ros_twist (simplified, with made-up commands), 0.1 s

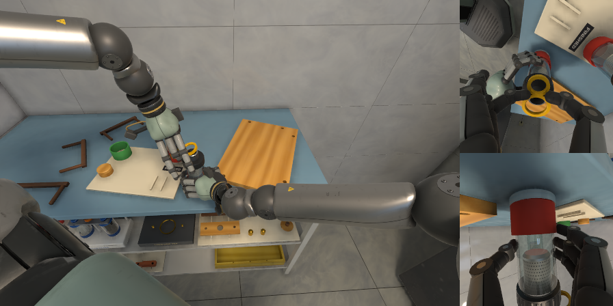R 451 359 876, 35 84 -41, -92 38 0, 54, tips 0 -38 145, 23 39 146, 0 34 146, -23 32 146. L 429 380 985, 15 -22 -96, 72 69 -5, 21, tips 0 22 129, 23 -82 143, 0 -16 131, -23 -84 142. Base. Camera 126 44 1384, 64 36 -68, 49 -87 0

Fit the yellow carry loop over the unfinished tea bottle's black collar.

right_twist: {linear: {x: 0.000, y: 0.000, z: 0.000}, angular: {x: 0.00, y: 0.00, z: 0.00}}
right_gripper: {position: 0.040}
right_thumb: {thumb_x: 0.000, thumb_y: 0.000, thumb_z: 0.000}
right_index: {index_x: 0.000, index_y: 0.000, index_z: 0.000}
right_middle: {middle_x: 0.000, middle_y: 0.000, middle_z: 0.000}
right_ring: {ring_x: 0.000, ring_y: 0.000, ring_z: 0.000}
left_twist: {linear: {x: 0.010, y: 0.006, z: -0.021}, angular: {x: 0.00, y: 0.00, z: 0.00}}
left_gripper: {position: 0.006}
left_thumb: {thumb_x: 0.000, thumb_y: 0.000, thumb_z: 0.000}
left_index: {index_x: 0.000, index_y: 0.000, index_z: 0.000}
left_middle: {middle_x: 0.000, middle_y: 0.000, middle_z: 0.000}
left_ring: {ring_x: 0.000, ring_y: 0.000, ring_z: 0.000}
cmd_vel: {linear: {x: 0.000, y: 0.000}, angular: {z: 0.00}}
